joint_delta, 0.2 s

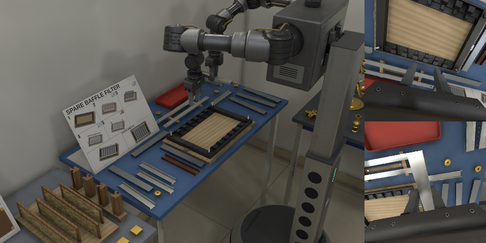R joints 91 13 -118 86 -62 3 -17, 543 -129 1013, 0 1 -100, 0 -100 -1, 29. L joints 89 18 -114 99 -66 -5 171, 488 143 1012, 0 0 -100, 0 100 0, 44. Torso joints 928. Base. Camera -398 1517 1949, 48 -69 -54, -82 -57 -1

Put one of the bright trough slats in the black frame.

R483560539531568506471471 L479571536531574499449500 B500500500
